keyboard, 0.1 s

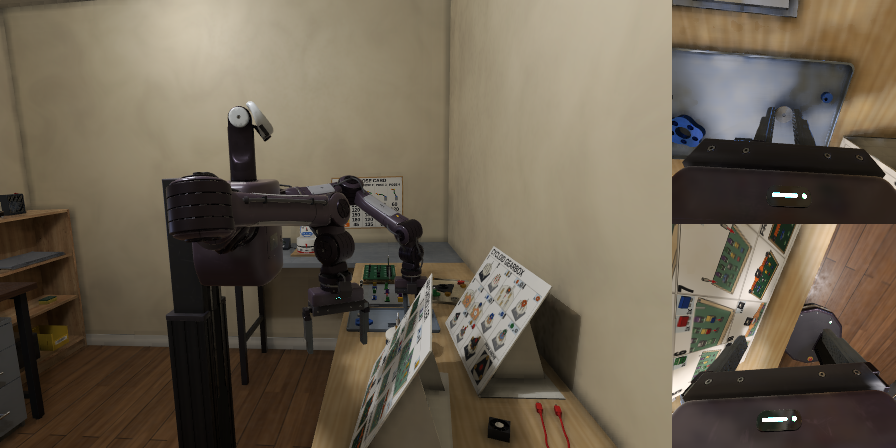R -9 381 811, 0 100 0, -95 0 -30, 110. L 244 518 1323, 0 100 0, 99 0 -12, 25. Base. Camera 545, 0 15 99, 100 3 0

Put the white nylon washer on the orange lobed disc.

L> a1 r18 s7 e1 x25
